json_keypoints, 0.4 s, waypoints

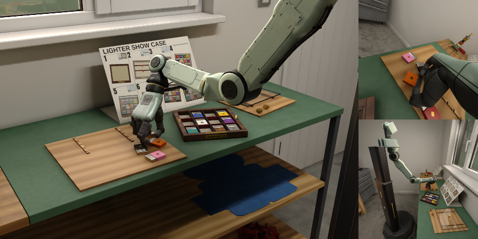R 523 -248 17, -8 4 -100, 44 90 1, 23, tips 22 27 129, 22 86 131, 8 52 89, -14 49 79. Base. Camera 339 965 629, 7 -91 -40, -100 -8 1
{"arm": {"points": [532.1, -252.9, 136.3, 513.6, -267.1, 16.6, 532.6, -228.6, 16.9], "thumb": [22.4, 26.8, 128.6], "index": [22.3, 85.5, 130.6], "middle": [8.0, 52.1, 89.1], "ring": [-13.6, 48.6, 79.4]}, "base": [0.0, 0.0, 0.000]}

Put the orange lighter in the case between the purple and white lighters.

{"arm": {"points": [531.8, -252.9, 134.7, 515.0, -263.8, 15.0, 530.7, -231.9, 15.2], "thumb": [22.4, 31.8, 128.6], "index": [23.3, 80.5, 130.6], "middle": [8.0, 52.1, 89.2], "ring": [-13.6, 48.7, 79.1]}, "base": [0.1, 0.1, 0.000]}
